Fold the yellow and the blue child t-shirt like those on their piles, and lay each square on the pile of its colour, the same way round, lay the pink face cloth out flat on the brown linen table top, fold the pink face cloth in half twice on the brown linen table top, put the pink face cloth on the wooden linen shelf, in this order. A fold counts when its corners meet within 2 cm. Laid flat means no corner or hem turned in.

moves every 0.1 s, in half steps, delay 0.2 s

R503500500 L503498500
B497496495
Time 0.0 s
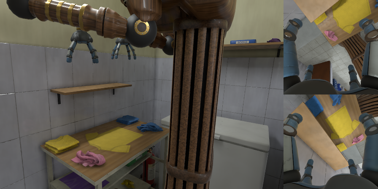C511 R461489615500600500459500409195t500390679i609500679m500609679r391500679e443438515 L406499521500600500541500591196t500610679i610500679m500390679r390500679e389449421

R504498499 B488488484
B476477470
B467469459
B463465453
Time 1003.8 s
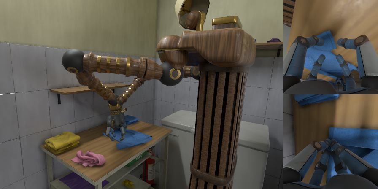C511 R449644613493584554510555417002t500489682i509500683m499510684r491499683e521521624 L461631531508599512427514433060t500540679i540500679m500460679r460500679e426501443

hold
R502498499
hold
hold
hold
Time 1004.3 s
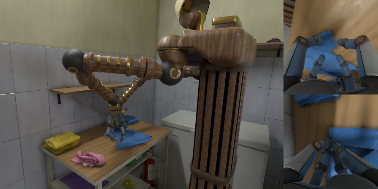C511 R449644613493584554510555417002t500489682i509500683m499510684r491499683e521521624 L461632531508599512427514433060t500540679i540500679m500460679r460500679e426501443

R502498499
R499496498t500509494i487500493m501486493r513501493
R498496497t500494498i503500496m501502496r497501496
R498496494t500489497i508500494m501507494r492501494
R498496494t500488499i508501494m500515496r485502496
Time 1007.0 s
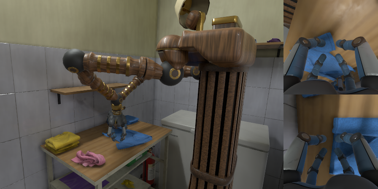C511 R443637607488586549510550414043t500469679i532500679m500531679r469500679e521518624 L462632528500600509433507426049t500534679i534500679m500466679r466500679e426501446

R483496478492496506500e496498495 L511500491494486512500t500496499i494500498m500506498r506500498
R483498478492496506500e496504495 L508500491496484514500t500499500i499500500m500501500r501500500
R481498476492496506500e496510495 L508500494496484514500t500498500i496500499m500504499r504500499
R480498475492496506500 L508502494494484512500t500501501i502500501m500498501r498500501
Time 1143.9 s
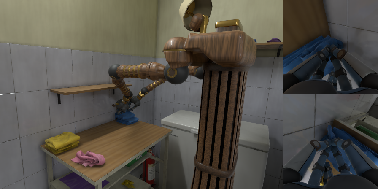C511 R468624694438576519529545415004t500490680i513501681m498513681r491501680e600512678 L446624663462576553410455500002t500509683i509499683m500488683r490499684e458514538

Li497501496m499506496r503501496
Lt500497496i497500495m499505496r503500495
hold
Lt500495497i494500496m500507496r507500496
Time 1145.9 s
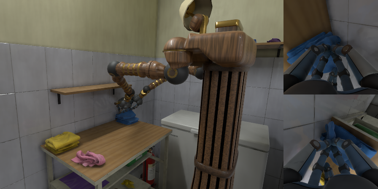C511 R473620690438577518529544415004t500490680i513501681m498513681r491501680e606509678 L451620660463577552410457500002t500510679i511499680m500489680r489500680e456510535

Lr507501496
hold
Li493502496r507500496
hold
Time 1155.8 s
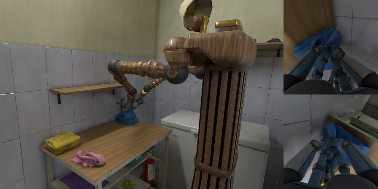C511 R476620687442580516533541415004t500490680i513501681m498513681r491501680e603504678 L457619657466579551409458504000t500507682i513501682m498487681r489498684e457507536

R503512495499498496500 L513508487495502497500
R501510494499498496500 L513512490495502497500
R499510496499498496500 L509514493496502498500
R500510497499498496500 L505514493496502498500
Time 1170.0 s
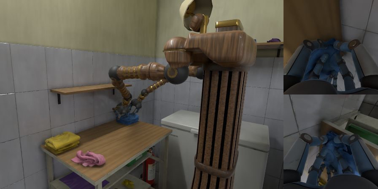C511 R473634693445582515529536411032t500475679i525500679m498526679r476500679e599519677 L448635657468582547407463502029t500523679i524500680m497475679r474500679e458519538

Rt500505500i495500500m502495500r505500500 L501502494t500494499i493500499m503505500r506500499
R505500496t500505500i494500500m502495500r506500500 L501502494t500495500i494500500m503504501r506500500
R505502496t500505500i494500500m502495500r505500500 L502502493t500496500i495500500m503504500
R505502496t500505500i494500500m502495500r506500500 L502502493t500496500i494500500m503505500r505500500
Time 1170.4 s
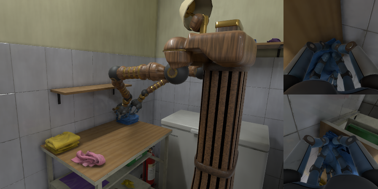C511 R473634693445582515528536411020t500481679i519500679m498520679r482500679e600519677 L448635657468582547407463502016t500516679i517500679m497481679r481500679e458519537

Rt500505500i494500499m503495500r506500499 L502502493t500495500i494500499m503505500r506500500
R503500495t500505500i493501499m503495500r506500499 L502502493t500495500i494500499m503505500r506500499
R503502495t500505500i493501499m503495500r506500499 L502502493t500495500i493500499m503505500r506500500
R503502495t500506500m503494500r506500500 L502502493t500494499i493500499m503506500r507501499
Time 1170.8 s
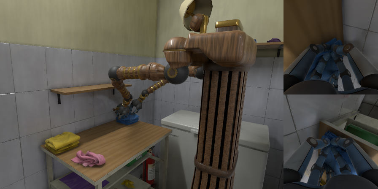C511 R474635692445582516528536411009t500486679i514499680m497515679r488500679e601520678 L449636656468582547407463502007t500512680i513500680m497485679r485499680e458519537

R505500496t500507499i492500500m503494499r507500500 Lt500493499i491499501m504507500r508501499
Rt500508498i490500500m503492499r509500500 L502500496t500491499i490499499m504508499r511501500
R502498496t500503498i489501499m503490500r510501499 L500498497i489499497m504510500r512500499
Ri490501497m503489500 L499496496t500495496m504511498r513500496
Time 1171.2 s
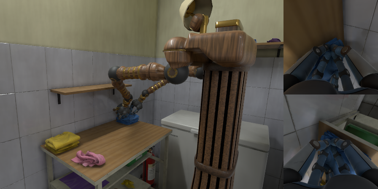C511 R475635692445582516528536411006t500488682i511499683m497514681r489499682e601520678 L450636656468582547407463502004t500511683i512501684m496488681r486500683e458519537

R500498497t500507496i491501496m503488497r509501496 L499496496t500490495i486499494m505510494r515499493
R500496497t500512495i487502494m503489492r512502494 L499498498t500486494i481499491m505515490r519498491
Rt500515493i482502491m503484488r517503491 Lt500483492i477499488m505518487r522498488
Rt500516492i479502489m503482486r519502489 L500496497
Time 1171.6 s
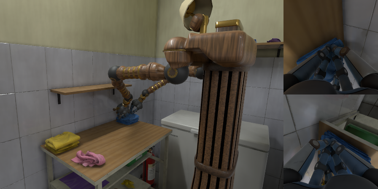C511 R475634692445582516528536411005t500487682i510498684m497511684r491498683e601519678 L449635656468582547407462502001t500509682i511500684m495488683r488501684e458519537

Rt500515492 Lt500485492
Rm503480488 Li477501489
hold
hold
R499494496 L500494497
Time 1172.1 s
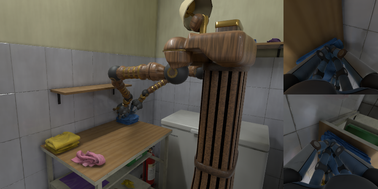C511 R475634692445582516528536411004t500489681i509500683m497512682r491500683e602519678 L449635656468582547407462502000t500507682i511499684m495487682r488499684e458519537

R499488496 L500490497
R500484497 L502486496
R502484496 L502482496
R502482496m503480489 L500480497
R502482496 L502482499
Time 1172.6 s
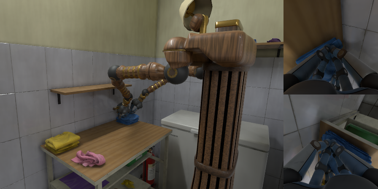C511 R475632692445582516528536411004t500489681i509500683m497513682r492500683e602517678 L449633656468582547407462502000t500507682i511498684m495487682r489499684e457517536

R500482497 L502482499
R500482497 L500482497
R500484497e489486499 L499484496
R500488497 L502488496
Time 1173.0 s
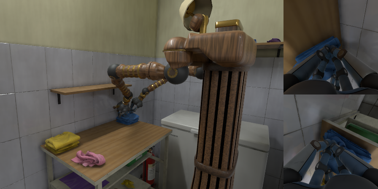C511 R475629692445582516529536411005t500489681i507501682m498513682r492500683e602515678 L449629656468582547407462502000t500507682i511498684m495487682r489499684e456514535

R499492496t500508496i493499496m502489494r507500496
Rt500505497i498499496m502492496r503501496
Ri498500496m502492496r502501496 L500498497
Ri496500495r504501495
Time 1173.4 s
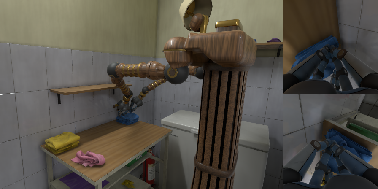C511 R475627692445582516529536411006t500489681i508501683m498514683r492500683e602513678 L449627656468582547407462502000t500507682i511498684m495487682r489499684e456514535

Rt500506496i494500494m501490494r506501494
Ri492500495m501489494r508500495
Rr508500495
Rt500503498i493499496m500491495r506500496
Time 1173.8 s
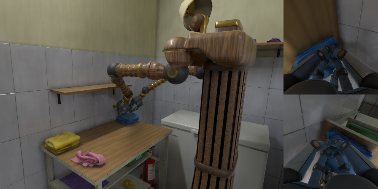C511 R475627692445582516529536411004t500490680i511502681m500513682r490502681e602513678 L449627656468582547407462502000t500507682i511498684m495487682r489499684e456514535

R500498497500502500500t500491500i506499498m500504497r494500498
R500498500497504500500t500476500i523499499m500521499r477500499
R498496501496504501500t500474499i531499501m500528500r469500501
R496496501497506502500t500480499i526500500m500524499r474500500
R496496501498506501500t500488500m500513499r486499500
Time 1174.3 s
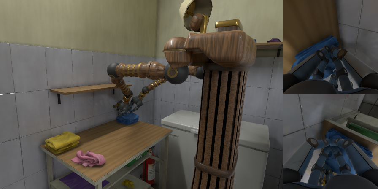C511 R474627692446583515527534410027t500475680i521501679m500522680r479502679e602513678 L449627656468582547407462502000t500507682i511498684m495487682r489499684e456514535

R496496501497506500500t500494500i505500499r495499499
R496496501496506501500t500498500i501500500
R496498501496506501500
R497498502496506501500
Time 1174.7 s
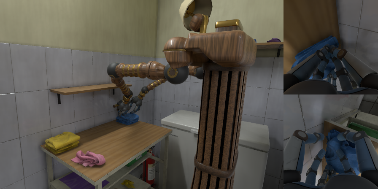C511 R473626693446583516522532408062t500459679i541501679m500540679r460501679e601514678 L449627656468582547407462502000t500507682i511498684m495487682r489499684e456514535

R496496501497506502500t500501500i499499500m500499500r501499500
R496496501497506502500
R497496502496506501500
R497496502497506500500
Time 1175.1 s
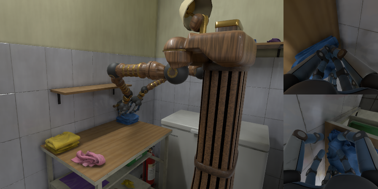C511 R472626694445582516518530406061t500460679i540500679m500540679r459500679e601515678 L449627656468582547407462502000t500507682i511498684m495487682r489499684e456514535

R497496500498506501500
R499498498498504501500
R499498498498502501500
R499496498
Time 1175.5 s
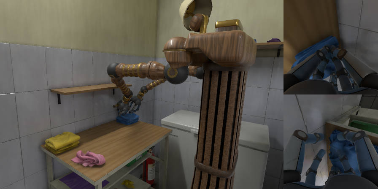C511 R471626695446582516513527405060t500460679i540500679m500540679r460500679e600515678 L449627656468582547407462502000t500507682i511498684m495487682r489499684e456514535

hold
hold
hold
R500502497
R500508497
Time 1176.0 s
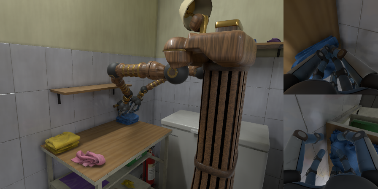C511 R471626696445582516513527404060t500460679i540500679m500540679r460500679e600515678 L449627656468582547407462502000t500507682i511498684m495487682r488499684e456514535

R502512496
R502514496500502500500
R499516496
R499516496
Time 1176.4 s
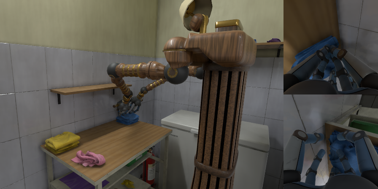C511 R471629696445582516512526404060t500460679i540500679m500540679r460500679e600518678 L449627656468582547407462502000t500507682i511498684m495487682r488499684e456514535

R502516496
R502514496
R500512497
R500510497
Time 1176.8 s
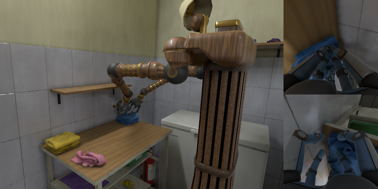C511 R471633696445582516512526404060t500460679i540500679m500539679r460500679e599521677 L449627656468582547407462502000t500507682i511498684m495487682r488499684e456514535

R502506496
Rm501501500
Rm502502501
Rm502503501
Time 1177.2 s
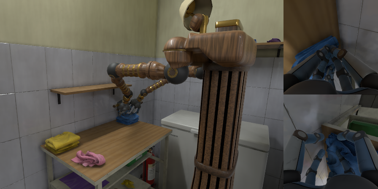C511 R471634696445582516512526404058t500460679i540500679m499538678r460500679e599522677 L449627656468582547407462502000t500507682i511498684m495487682r488499684e456514535

Rt500502500i497500500m502500501r503500500
R502500496t500505500i494500500m502497501r505500500
R503502495r505500500
Rt500505500i494500500m502496501r505500500
R505502496t500505500i494500500m502496500r505500500
R505502496t500505500i494500500m502495500r505500500
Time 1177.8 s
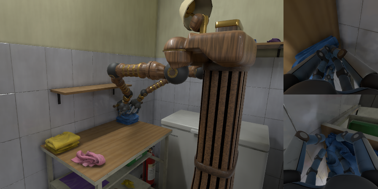C511 R471635695445582515512526404049t500465679i534500679m498534679r465500679e599522677 L449627656468582547407462502000t500507682i511498684m495487682r488499684e456514535

R505502496t500505500i494500500m502495500r506500500
Rt500505500i494500499r506500499
R505502496t500505500i494500499m503496500r506500499
Rt500505500i494500500m503496500r505500500
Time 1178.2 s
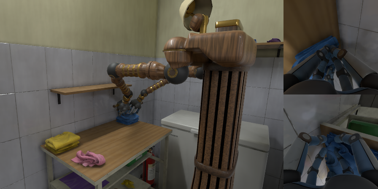C511 R472635694445582515512526404038t500472679i527500679m497529679r471500679e600523677 L449627656468582547407462502000t500507682i511498684m495487682r488500684e456514535

R505500496t500505500i495500500m503496500r504500500
R505502496t500505500i495500500m503496500r504500500
R503502495t500505500i494500499m503496500r505500500
R505502493t500505500i494500500m503496501r505500500
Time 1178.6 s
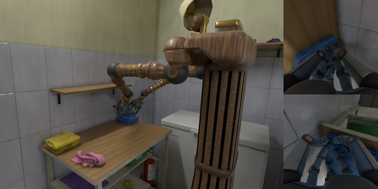C511 R472635694445582516512526404027t500478679i521500679m497525678r477500679e601523677 L449627656468582547407462502000t500507682i511498684m495487682r488500684e456514535

Rt500505500i495501500m504496501r505500500
R503502495t500505500i495501500m504496500r505500500
R505502493t500505500i494501500m504494500r505500500
Rt500505500i494501500m504494500r505500500
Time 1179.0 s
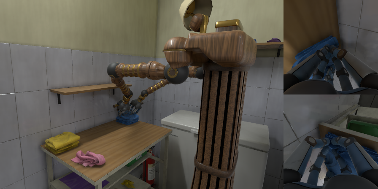C511 R473636693445582516512526404017t500484679i516499679m496521679r482500679e601524677 L449627656468582547407462502000t500507682i511498684m495487682r488500684e456514535

R505502496t500505500i493501499m504495500r506500499
R505502493t500505499i492501498m504494499r507500499
Rt500506499i491501500m505493499r506500499
R503498495t500507499i490501500r507500499
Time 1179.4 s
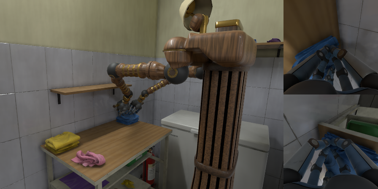C511 R473636693445582516512526404008t500488680i512499681m495516679r486500680e602524677 L449627656468582547407462502000t500507682i511498684m495487682r488500684e456514535

Ri489501498m505493499r509500499
R502498496t500510499i491501497m505491499r510500500
R500496497t500510498i493501497m505490499r506500498
Rt500511495i487501494m505490495r512500495e489494499
